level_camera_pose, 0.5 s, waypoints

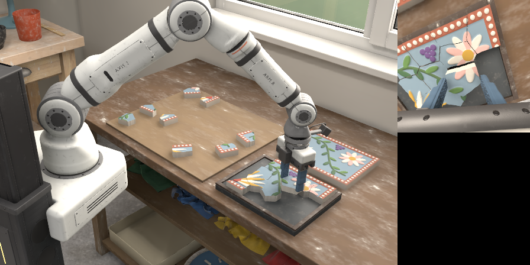R 265 800 1104, 0 100 0, 46 0 -89, 59. Base. Camera 873, 0 51 86, 100 -1 0
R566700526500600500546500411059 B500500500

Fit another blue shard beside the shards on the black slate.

R566700525500600500547500412047
